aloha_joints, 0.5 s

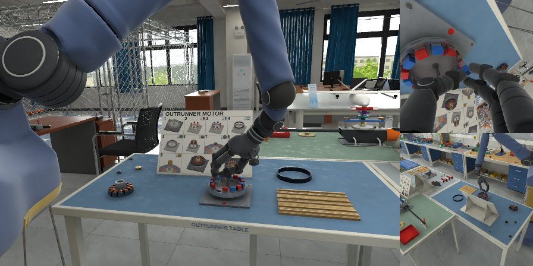R joints -25 135 -62 120 38 37 14, 373 -608 93, 24 61 -76, -42 77 48, 0, tips 0 -11 176, 15 13 178, -15 5 176. Torso joints 656. Base. Camera -493 -601 441, 97 6 -23, 6 -100 -4
[-0.442, 2.362, -1.078, 2.096, 0.659, 0.652, 0.236, 0.00, 0.000, -0.011, 0.176, 0.015, 0.013, 0.178, -0.015, 0.005, 0.176, 0.656, 0.000, 0.000, 0.000]

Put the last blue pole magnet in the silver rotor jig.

[-0.477, 2.325, -1.052, 2.082, 0.651, 0.625, 0.214, 0.00, 0.000, -0.003, 0.173, 0.015, 0.003, 0.175, -0.015, 0.005, 0.176, 0.656, 0.000, 0.000, 0.000]
